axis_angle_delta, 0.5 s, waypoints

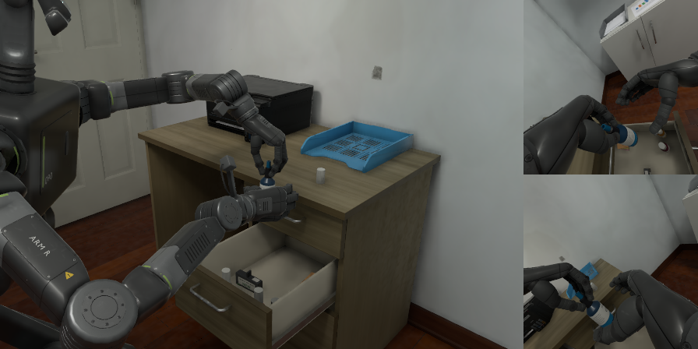R 567 80 438, 0 97 -24, 100 0 0, 82, tips 15 -2 124, 21 96 125, 4 96 125, -12 96 122, -28 94 107. L 567 139 463, 0 -1 -100, -95 32 0, 9, tips 16 -35 125, 21 -59 126, 4 -59 126, -12 -53 122, -28 -55 109. Camera 527 -878 884, 2 92 -39, 100 -2 0

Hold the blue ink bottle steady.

right position: -0.1 3.8 -1.3; rotation: -0.31 0.93 0.20 0.1; gripper: 6.2; thumb: 0.0 1.2 0.0; index: 0.0 -1.0 0.0; middle: 0.0 -1.0 0.0; ring: 0.0 -1.0 0.0; little: 0.1 -1.6 0.3
left position: 0.0 0.0 0.0; gripper: 0.0; thumb: 0.0 -1.1 -0.3; index: 0.0 0.5 -0.1; middle: 0.0 0.5 -0.2; ring: 0.0 0.0 0.0; little: 0.0 0.0 0.0
